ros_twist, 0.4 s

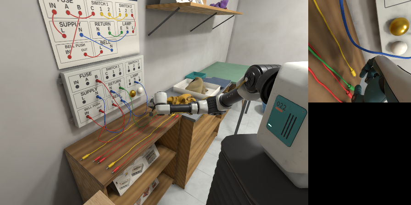R 375 -639 850, -35 -49 -80, 79 -62 3, 9, tips 18 30 107, 17 65 108, 6 43 74, -10 40 66, -21 39 60. Base. Camera 423 307 1404, -4 -88 -47, -100 4 0

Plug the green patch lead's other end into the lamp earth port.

twist: {linear: {x: -0.011, y: -0.019, z: -0.027}, angular: {x: -0.15, y: 0.10, z: 0.00}}
gripper: {position: 0.009}
thumb: {thumb_x: 0.000, thumb_y: 0.000, thumb_z: 0.000}
index: {index_x: 0.000, index_y: 0.000, index_z: 0.000}
middle: {middle_x: 0.000, middle_y: 0.000, middle_z: 0.000}
ring: {ring_x: 0.000, ring_y: 0.000, ring_z: 0.000}
little: {little_x: 0.000, little_y: 0.000, little_z: 0.000}
cmd_vel: {linear: {x: 0.000, y: 0.000}, angular: {z: 0.000}}
